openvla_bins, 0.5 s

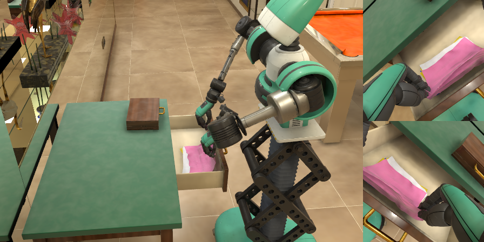R 128 29 1862, 25 83 49, -95 31 -4, 0, tips 15 46 124, 22 53 126, 5 49 126, -13 47 121, -27 49 110. L 142 139 1691, 24 78 57, 97 -19 -14, 0, tips 13 -46 123, 22 -51 126, 5 -50 127, -13 -47 121, -27 -49 109. Base. Camera 1806, 0 -85 -53

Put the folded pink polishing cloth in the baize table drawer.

122 138 133 130 130 123 0 128 128 128 128 128 128 128 128 128 128 128 128 128 128 128 124 138 134 128 131 123 0 128 128 128 128 128 128 128 128 128 128 128 128 128 128 128 128 128 128
